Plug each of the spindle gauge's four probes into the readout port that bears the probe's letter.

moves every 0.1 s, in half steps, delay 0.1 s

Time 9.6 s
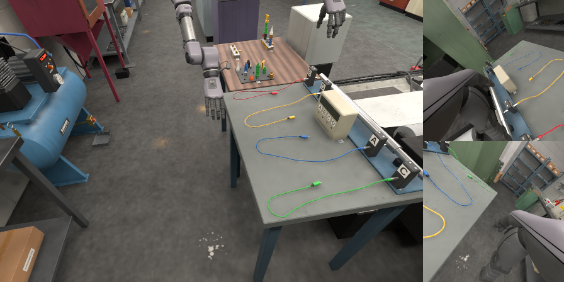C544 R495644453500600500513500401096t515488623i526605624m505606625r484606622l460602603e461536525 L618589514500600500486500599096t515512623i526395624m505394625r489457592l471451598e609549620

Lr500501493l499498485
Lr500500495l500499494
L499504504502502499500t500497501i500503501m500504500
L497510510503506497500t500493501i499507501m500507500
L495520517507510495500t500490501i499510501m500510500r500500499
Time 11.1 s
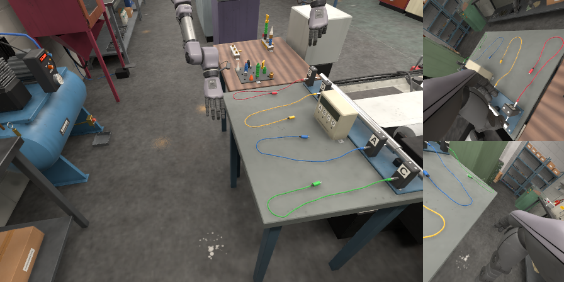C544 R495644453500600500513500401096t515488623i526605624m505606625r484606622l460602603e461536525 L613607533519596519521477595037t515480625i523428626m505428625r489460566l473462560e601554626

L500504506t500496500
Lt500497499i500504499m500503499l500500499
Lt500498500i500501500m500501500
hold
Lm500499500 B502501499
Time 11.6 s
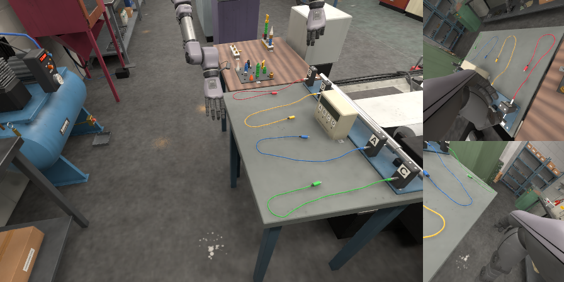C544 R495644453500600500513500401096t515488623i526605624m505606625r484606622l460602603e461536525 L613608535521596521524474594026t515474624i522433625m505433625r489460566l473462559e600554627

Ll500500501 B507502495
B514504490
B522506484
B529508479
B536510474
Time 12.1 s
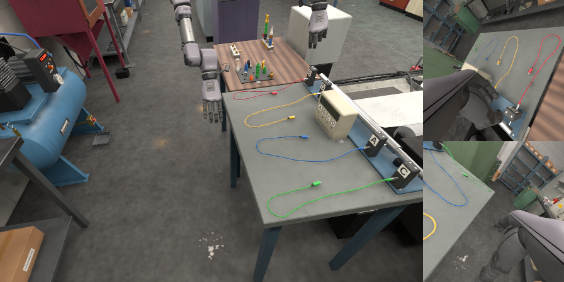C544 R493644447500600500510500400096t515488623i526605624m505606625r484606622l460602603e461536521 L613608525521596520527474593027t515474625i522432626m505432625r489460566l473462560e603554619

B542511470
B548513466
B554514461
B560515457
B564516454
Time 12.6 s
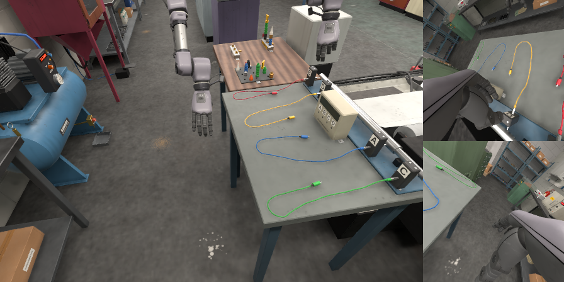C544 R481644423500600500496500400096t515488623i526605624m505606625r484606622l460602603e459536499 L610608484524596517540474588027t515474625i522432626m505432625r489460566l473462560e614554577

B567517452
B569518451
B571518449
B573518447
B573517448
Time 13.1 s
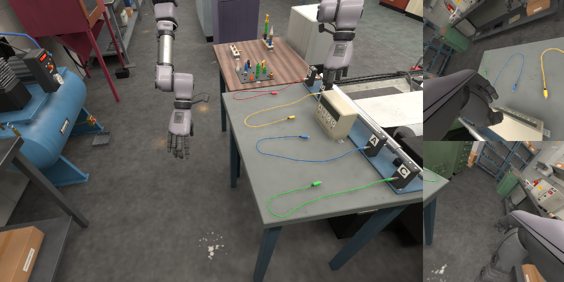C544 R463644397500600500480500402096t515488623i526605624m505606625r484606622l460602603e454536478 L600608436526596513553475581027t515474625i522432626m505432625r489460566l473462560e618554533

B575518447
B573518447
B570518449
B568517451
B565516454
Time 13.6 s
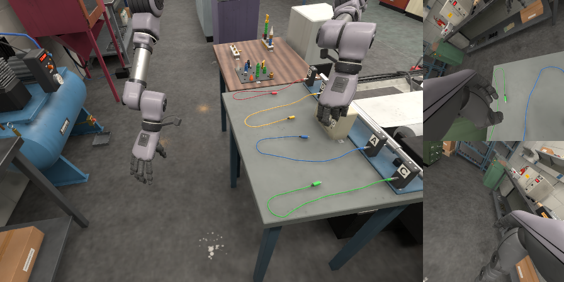C544 R434644369500600500461500408096t515488623i526605624m505606625r484606622l460602603e441536448 L576608379528596507569474568027t515474625i522432626m505432625r489460566l473462560e613554465

L498500501 B562516456
B557515459
B550513463
B544512468
B539510472
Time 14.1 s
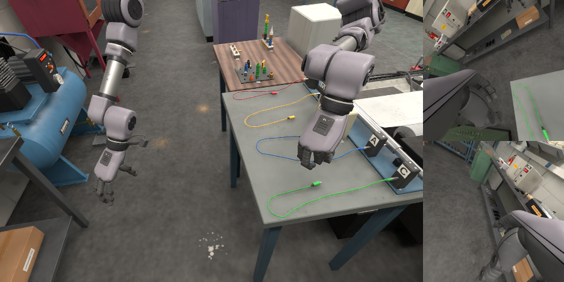C544 R412644354500600500449500414096t515488623i526605624m505606625r484606622l460602603e431536433 L554608345529596503577474558027t515474625i522432626m505432625r489460566l473462560e603554428

B534509476
B527507481
B518506487
B511504491
hold
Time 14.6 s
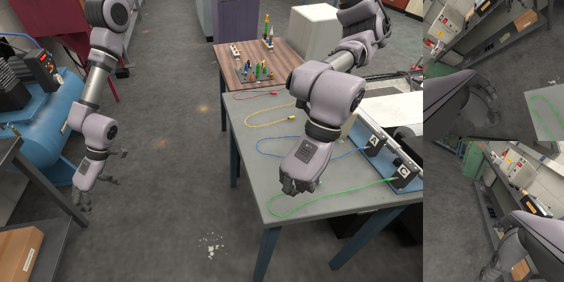C544 R400644347500600500443500418096t515488623i526605624m505606625r484606622l460602603e422536423 L541608328529596501581474552027t515474625i522432626m505432625r489460566l473462560e594554404

hold
hold
hold
hold
hold
L502502506502504499500
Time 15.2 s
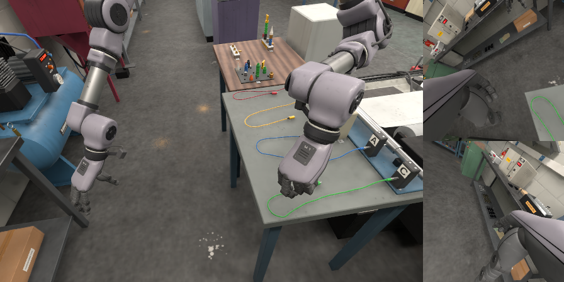C544 R399644347500600500443500418096t515488623i526605624m505606625r484606622l460602603e422536423 L541608328529596501581475552027t515474625i522432626m505432625r489460566l473462560e594554404

L505506513503510501500
L510510526504516501500
L513512536507522502500
L514516544509528501500
L516518550509534501500
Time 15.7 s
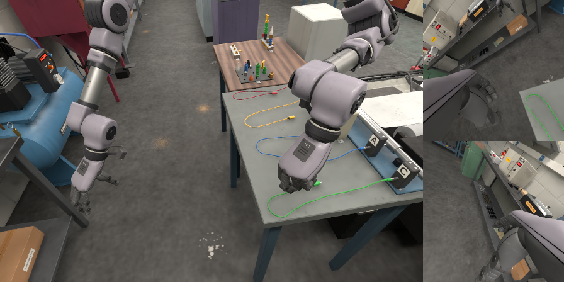C544 R399644347500600500443500418096t515488623i526605624m505606625r484606622l460602603e422536423 L543611334529596501588473540027t515474625i522432626m505432625r489460566l473462560e600550405

L517522553511536502500
L519520553511536502500
L517520551511534502500
L517520553511536502500
L517522553511536502500
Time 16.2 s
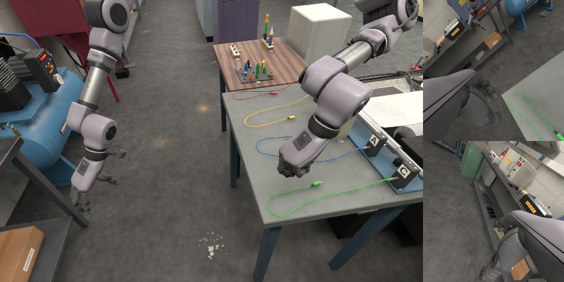C544 R399644347500600500443500418096t515488623i526605624m505606625r484606622l460602603e422536423 L547615346528596501595472512027t515474625i522432626m505432625r489460566l473462560e607545407

L520520554511536502500
L518520555511534502500
L517520553509534501500
L517522553511536500500
L517522553511536500500
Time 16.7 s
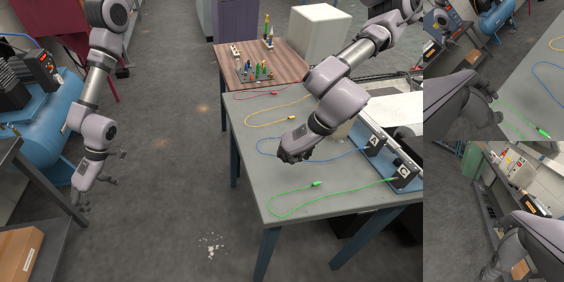C544 R399644347500600500443500418096t515488623i526605624m505606625r484606622l460602603e422536423 L551621360527596500594474478027t515474625i522432626m505432625r489460566l473462560e610542410

L517520551511536502500
L517520553511534502500
L517520553511534502500
L517520553511534500500
L517520553511536500500
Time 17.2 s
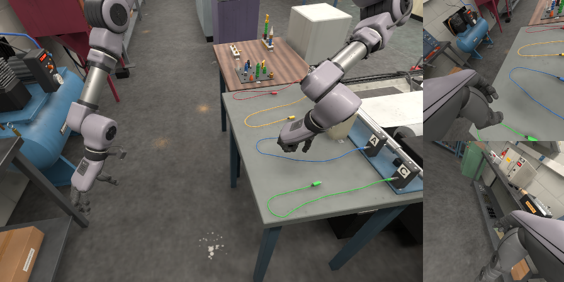C544 R399644347500600500443500418096t515488623i526605624m505606625r484606622l460602603e422536423 L556627375525597501581479445027t515474625i522432626m505432625r489460566l473462560e607546418

L517520551511536500500
L519522553511536500500
L518522555511534500500
L517520553509534501500
L517520551509536501500
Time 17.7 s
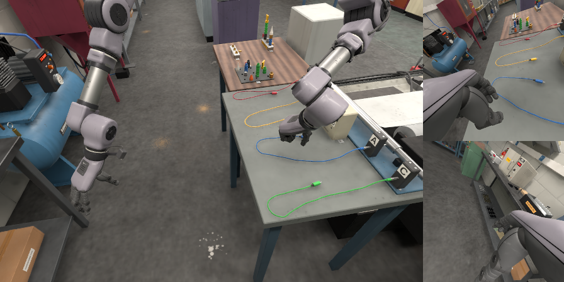C544 R399644347500600500443500418096t515488623i526605624m505606625r484606622l460602603e422536423 L561632389525597502559486421027t515474625i522432626m505432625r489460566l473462560e600551428

L519520553511536500500
L517520553511536500500
L517520553511536500500
L517520553511534500500
L515518546509530501500
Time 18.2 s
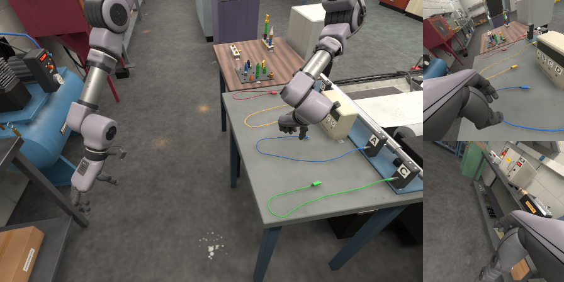C544 R399644347500600500443500418096t515488623i526605624m505606625r484606622l460602603e422536423 L565637401524597502534494406027t515474625i522432626m505432625r489460566l473462560e593554438

L513514536506524500500
L507510525504516501500
L504506516504510501500
L503504508502506499500
L501502504500504500500
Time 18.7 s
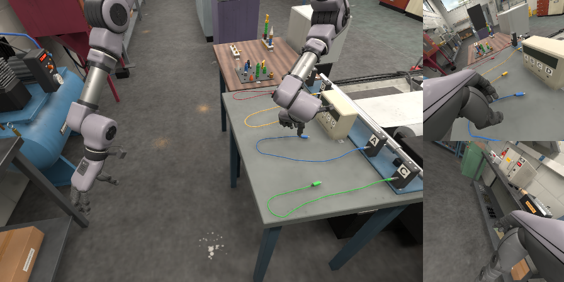C544 R399644347500600500443500418096t515488623i526605624m505606625r484606622l460602603e422536423 L568640410524597504515500401027t515474625i522432626m505432625r489460566l473462560e586555445

L501500502500502500500
hold
hold
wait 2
L505508507500504500500
L510516516501508502500
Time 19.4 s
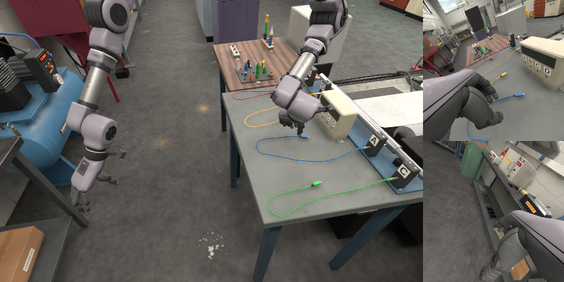C544 R399644347500600500443500418096t515488623i526605624m505606625r484606622l460602603e422536423 L568640410524597503513500401027t515474625i522432626m505432625r489460566l473462560e585556446

L517526528500514506500
L525536538499520509500
L531546550500524511500
L533552556500528513500
L531546548500526511500
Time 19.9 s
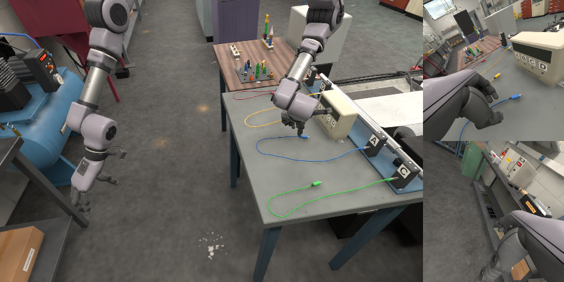C544 R399644347500600500443500418096t515488623i526605624m505606625r484606622l460602603e422536423 L573648418519598500500501400027t515474625i522432626m505432625r489460566l473462560e584554451

L525538538499520509500
L516526526500514506500
L511518519499510504500
L506510511499506503500
L504506505
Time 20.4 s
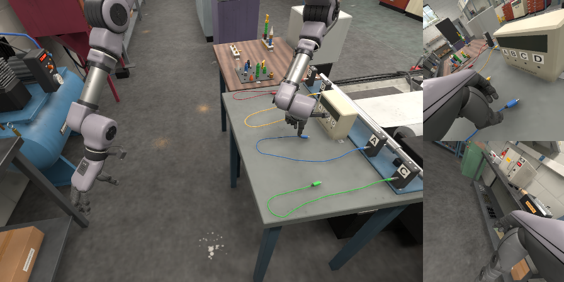C544 R399644347500600500443500418096t515488623i526605624m505606625r484606622l460602603e422536423 L578657427511599498483500401027t515474625i522432626m505432625r489460566l473462560e582553456

L503502501
hold
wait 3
L502502499
L504504501
L506506500
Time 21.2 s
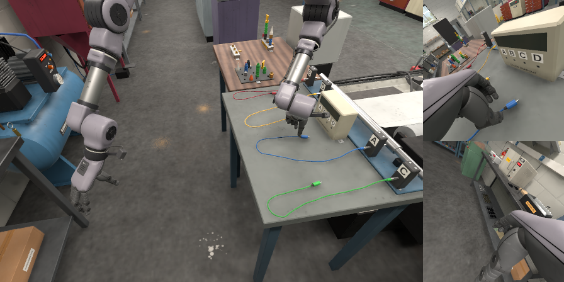C544 R399644347500600500443500418096t515488623i526605624m505606625r484606622l460602603e422536423 L579658428511599498482500402027t515474625i522432626m505432625r489460566l473462560e582552456

L508508499
L508508499
L508506499
L508506499
L508508499
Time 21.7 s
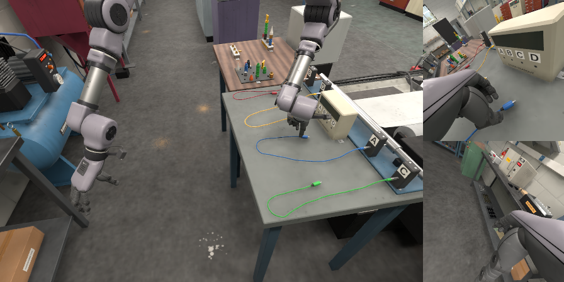C544 R399644347500600500443500418096t515488623i526605624m505606625r484606622l460602603e422536423 L581660428511599498482500402027t515474625i522432626m505432625r489460566l473462560e583553455

L508508499
L508508499
L508508499
L508508499
L506508500500498500500
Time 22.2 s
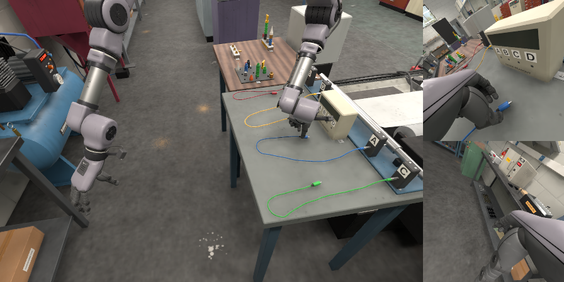C544 R399644347500600500443500418096t515488623i526605624m505606625r484606622l460602603e422536423 L583662427511599498482500402027t515474625i522432626m505432625r489460566l473462560e584553453

L506508498
L504510499
L504510501
L503510501
L500510500
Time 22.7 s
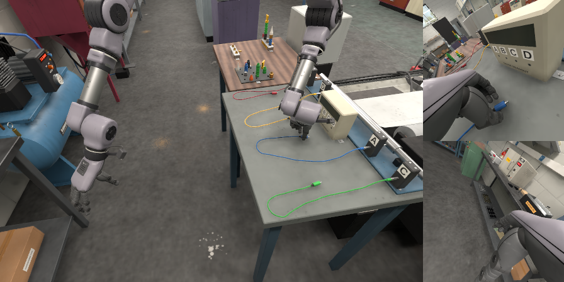C544 R399644347500600500443500418096t515488623i526605624m505606625r484606622l460602603e422536423 L585664427511599498483500402027t515474625i522432626m505432625r489460566l473462560e584554451

L500512500
L500512500
L500500500
hold
Lm500500502
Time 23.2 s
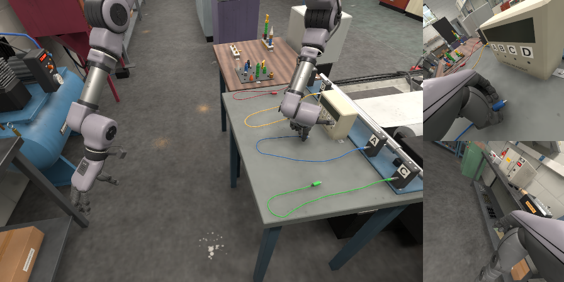C544 R399644347500600500443500418096t515488623i526605624m505606625r484606622l460602603e422536423 L585666427511599498483500402027t515474625i522432626m505432625r489460566l473462560e583555451

Lm500499501
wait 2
Lt500498500i500502500m500500501
Lt500495500i499506500m500504501
Lt500494500i499507500
Lt500495500i499507500m500505500
Lt500495500i499507500m500506500
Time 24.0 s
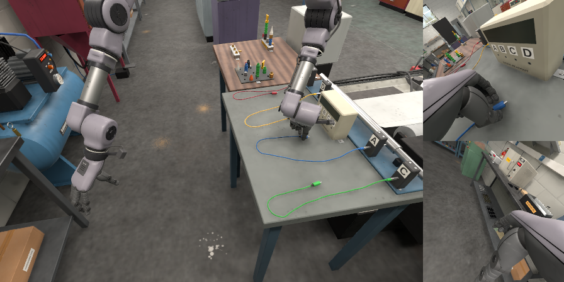C544 R399644347500600500443500418096t515488623i526605624m505606625r484606622l460602603e422536423 L585666428511599498483500402017t515470625i522438626m505436625r489460566l473462560e583555451

Lt500495500i499507500m500505500
L499502498500500500500t500497500i500504499m500505500
Lt500500499i500502499m500505500
Lt500500499m500505500
Lt500494499i500504499m500499500
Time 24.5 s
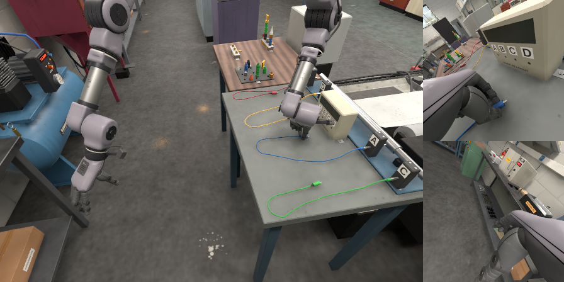C544 R399644347500600500443500418096t515488623i526605624m505606625r484606622l460602603e422536423 L585666427511599498483500402010t515468625i521442626m505443625r489460566l473462560e583555451

Lt501486497i499507498m500501499r500500498l500500498
Lt502479494i499510497m500504497r500500497
Lt503478492i499512495m500508496r500500497l500500497
Lr500500497
Lt503480493i499513495r500500497l500500498
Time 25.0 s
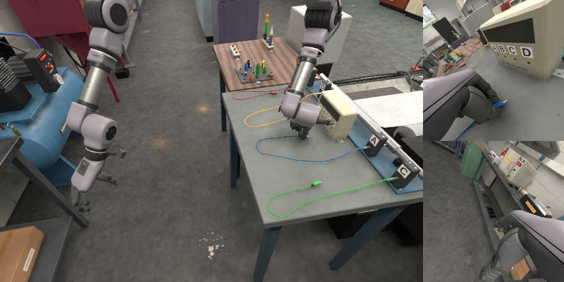C544 R399644347500600500443500418096t515488623i526605624m505606625r484606622l460602603e422536423 L585666427511599498483500402007t515465625i521443626m505443625r489460563l473462558e583555450

Lr500500497l500500498
hold
Lr500499497l500500498
L498490501
L499478503r500499497l500499498
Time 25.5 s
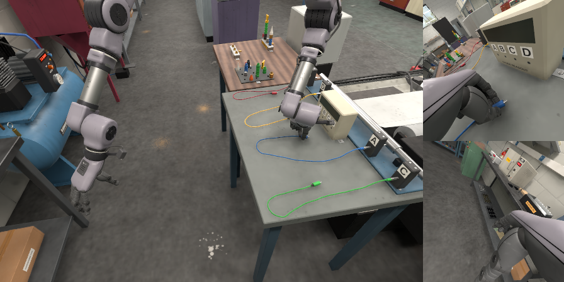C544 R399644347500600500443500418096t515488623i526605624m505606625r484606622l460602603e422536423 L585666427511599498483500402007t515465625i521443626m505444624r489460559l473462555e583555450

L503460514500496500500t502484495i499511496m500505498r500499498l500499498
L507448531500488500500t502486495i499510496m500504498l500499498
L513446559500478500500m500505498r500499499l500499498
L517458581500470500500t503483494i499511496m500506497r500499499
L518472589500470500500t504481493i499511496m500507497l500499499
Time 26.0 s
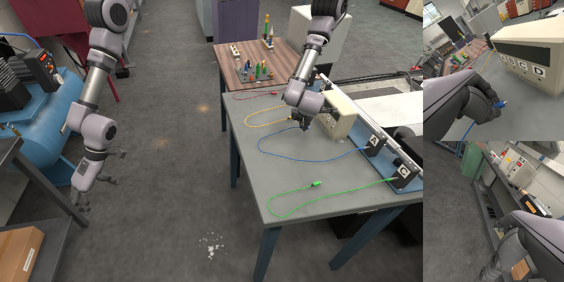C544 R399644347500600500443500418096t515488623i526605624m505606625r484606622l460602603e422536423 L586656433511599499490500400007t514466625i521443626m505443625r488458556l473461552e590547458

L514490578501474502500t504480493i499512496
L509500559501480502500t503484495i499511497m500505498
L509502542500486500500t503486496i499510497l500499500
L504500524500492500500
L503500514
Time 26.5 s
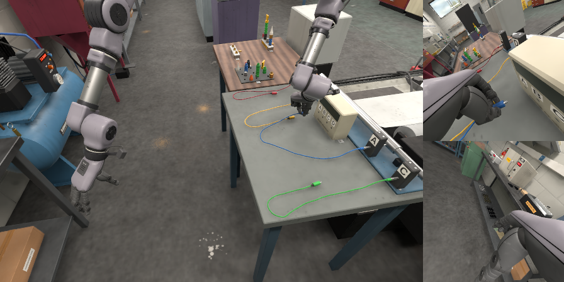C544 R399644347500600500443500418096t515488623i526605624m505606625r484606622l460602603e422536423 L590653452511599501512500401007t515466625i521443626m505443625r488457555l472460551e595537467

Lm500504498
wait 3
L500500500
hold
hold
L510504503500496500500
L520508503500494500500
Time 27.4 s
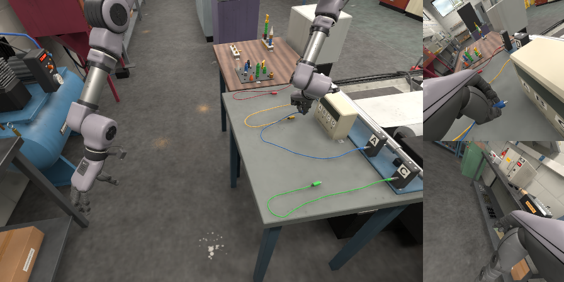C544 R399644347500600500443500418096t515488623i526605624m505606625r484606622l460602603e422536423 L590653453511599501513500401007t515466625i521443626m505444625r488457555l472459551e595537467

L534512505500492500500
L540514505502492499500
L538512505499494498500
L529508504499496498500
L524504506
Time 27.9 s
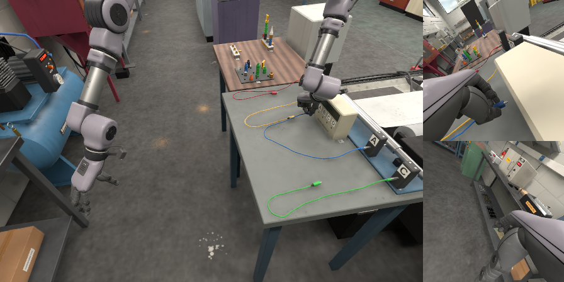C544 R399644347500600500443500418096t515488623i526605624m505606625r484606622l460602603e422536423 L598656454512599502519500402007t515466625i521443626m505444625r488457555l472459551e599536463

L518500502
L515498501
L513500502
L513500500
L511498500
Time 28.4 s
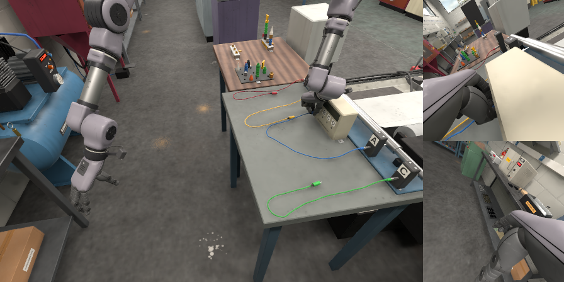C544 R399644347500600500443500418096t515488623i526605624m505606625r484606622l460602603e422536423 L603656455512599502520500402007t514466625i521443626m505443625r488457555l472459551e601535461

L511498500t504484495i499511496m500505498
Lt504482494i499512495m500506497
Lt505480493i499513495m500507497
hold
Lt505477491i499515494m500509496
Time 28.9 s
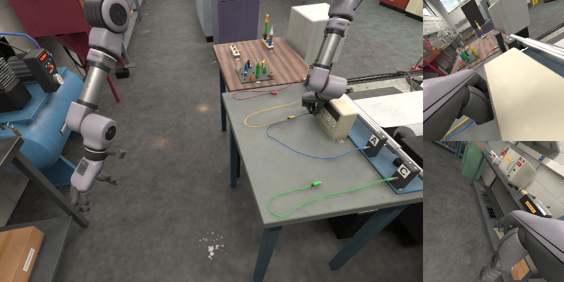C544 R399644347500600500443500418096t515488623i526605624m505606625r484606622l460602603e422536423 L603656455511599502520500402007t514465625i521443626m505443625r488457555l472459551e602535460

L512498498t507466484i498521490m500514493r500500501
L516498498501500497500t507465482m500515492
L521498499501500496500t507464482i498523489
L525498497502502493500m500515492
L526496497
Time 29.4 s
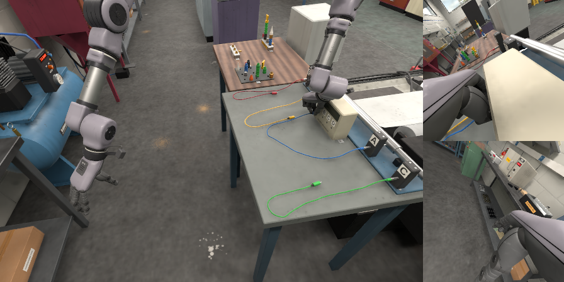C544 R399644348500600500443500418096t515488623i526605624m505606625r484606622l460602603e422536423 L605656455513599503521500402005t514464624i521443626m505444625r488457556l472459551e603535460

L524498496501502496500
L526498497501502496500
Lt506465482i498522490r500500499
hold
hold
L518498498
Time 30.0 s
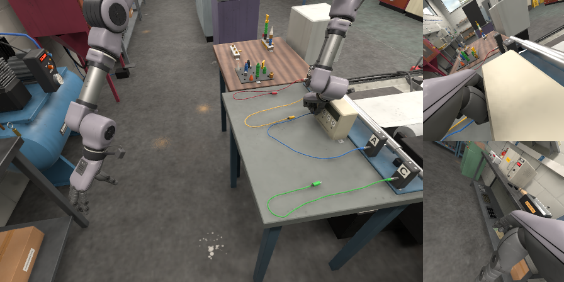C544 R398644348500600500443500418096t515488623i526605624m505606625r484606622l460602603e422536423 L605656455513599504521501402005t514463624i521443626m505443625r488457556l472459551e603535459

L515498499499502498500
L508500499500502500500
L504500499498502501500
L498500501498502501500
L496502499499502503500
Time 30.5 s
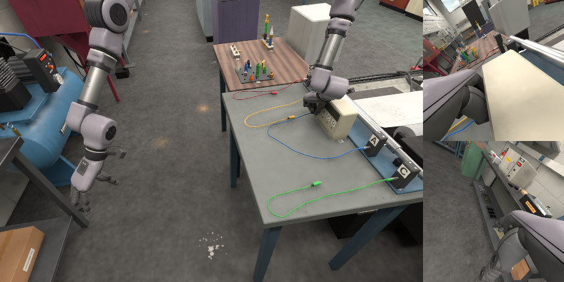C544 R399644347500600500443500418096t515488623i526605624m505606625r484606622l460602603e422536423 L604656455513599503521500402005t514463624i521443626m505444625r488457555l472459551e603535460

L494502500
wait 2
Lt505464482m500516492
L496500499t505465483i498521491
L497500499t504475489i499515493m500510494r500501502l500501502
Lt502494497i500500498m500498498r500501505l501502505
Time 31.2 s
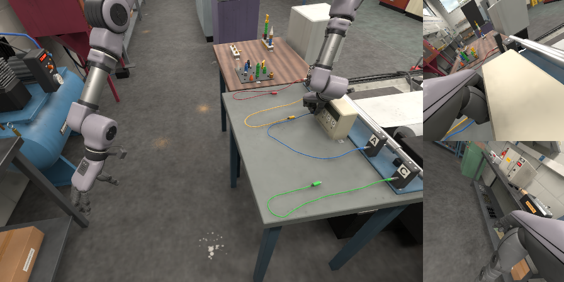C544 R400644347500600500443500418096t515488623i526605624m505606625r484606622l460602603e422536423 L604656455512599503520500402005t514463624i521443626m505444625r488457555l472459551e602535460

L500500500t501508500i501490500m500491500r501504507
Lt500510500i501491499m500490501r500503507l501502506
Lt500511501i501492500m500491502r500500506
L498498501t500505501i500497500m500496501r500499504
L494490500t500501500i500500501m500499500l500500501
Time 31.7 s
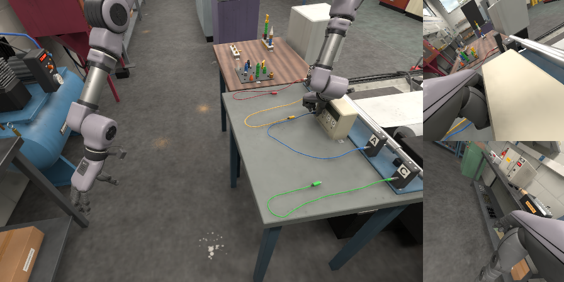C544 R399644347500600500443500418096t515488623i526605624m505606625r484606622l460602603e422536423 L604656455512599502520500402025t515473624i522433625m505433625r489460565l473463559e602535460

L489478500i500501500m500501500
L480468499t500499500
L468466499t500501500i500499499m500499500
L446476503500498500500
L431494508500496500500i500499500
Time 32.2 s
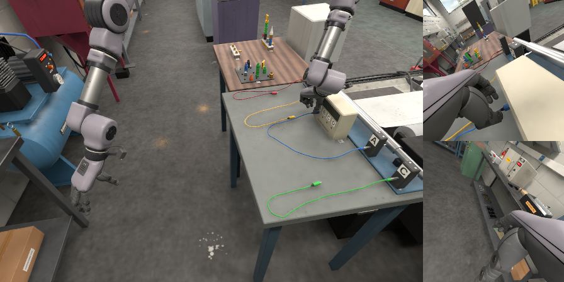C544 R399644347500600500443500418096t515488623i526605624m505606625r484606622l460602603e422536423 L599649455512599503520500402025t515474624i522433625m505433625r489460566l473463559e603531463

L421514510500494500500
L421530512
L434536511501496502500
L448536508
L470528505
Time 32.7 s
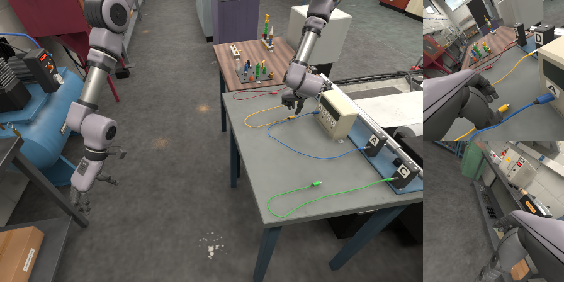C544 R399644347500600500443500418096t515488623i526605624m505606625r484606622l460602603e422536423 L580655458511599503524500403027t515474624i522432625m505432625r489460566l473463559e590538470

L480520503500498500500
L491512503
L496506499
hold
L500500500
